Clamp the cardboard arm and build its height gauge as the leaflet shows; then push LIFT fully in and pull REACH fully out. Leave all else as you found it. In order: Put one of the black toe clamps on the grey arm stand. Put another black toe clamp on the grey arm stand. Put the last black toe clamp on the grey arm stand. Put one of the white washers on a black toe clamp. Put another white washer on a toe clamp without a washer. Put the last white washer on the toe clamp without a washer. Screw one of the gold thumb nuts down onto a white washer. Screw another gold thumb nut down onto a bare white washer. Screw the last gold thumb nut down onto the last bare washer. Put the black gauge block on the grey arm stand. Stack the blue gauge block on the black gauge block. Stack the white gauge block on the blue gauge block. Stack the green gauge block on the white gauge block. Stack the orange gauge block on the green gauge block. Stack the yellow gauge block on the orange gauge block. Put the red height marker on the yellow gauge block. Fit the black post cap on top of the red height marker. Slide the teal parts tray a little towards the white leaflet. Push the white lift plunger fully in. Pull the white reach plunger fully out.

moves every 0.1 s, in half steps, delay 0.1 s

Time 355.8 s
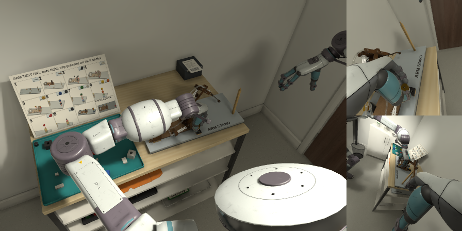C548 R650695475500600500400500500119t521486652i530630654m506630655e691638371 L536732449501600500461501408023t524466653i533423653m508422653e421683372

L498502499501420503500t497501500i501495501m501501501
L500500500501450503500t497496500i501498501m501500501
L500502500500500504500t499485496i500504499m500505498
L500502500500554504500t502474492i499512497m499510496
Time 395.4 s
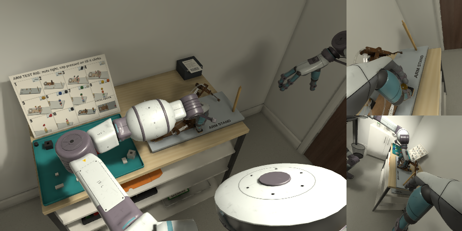C548 R650695476500600500400500500119t521486652i530630654m506630655e691638370 L539732450502600500470501405021t528463652i533425652m509418654e424684374

L496502498501436503500t493499502
L499500497500472504500t495502501
L501500498498526504500t499493498i500504499m500505499
L500500500499572502500t501484495i499510497m500510497e457496467
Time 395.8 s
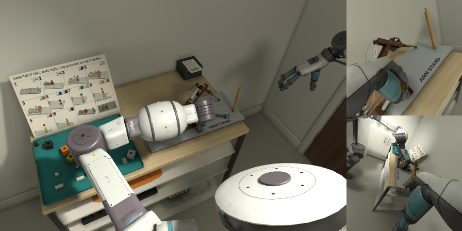C548 R650695476500600500400500500119t521486652i530630654m506630655e691638371 L539733450501600501503501400026t522463654i533418655m509416654e431683380

L498500499500586500500t502478493i499513497m500513496
L500498500501584498500t502480493
L502498501501580498500t501482494e476500479
L504498500501574498500t501483495i499507498
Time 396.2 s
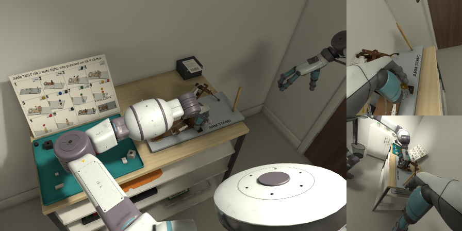C548 R650695476500600500400500500119t521486652i530630654m506630655e691638371 L538733450500600501445500416016t522459652i533424654m509420654e423683374

L504498500499572497500t501485495i499505498m500508497
L506498500499572497500t501487496i499503499m500507498
L506498500499572497500t501489497i500501499m500505498
L506498500499572497500t501490498m500504499e531520524
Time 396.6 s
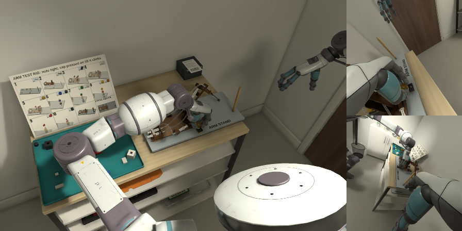C548 R650695476500600500400500500119t521486652i530630654m506630655e691638371 L538733450500600502410501457017t522461653i533426654m509421654e422685373

L509498499498560499500t500495499m500501499
L506498500498538499500t499499499i500500501m500499500
L506500500498494499500t498499499i500499500m500498500
L504502502497450501500i500498500m500497500
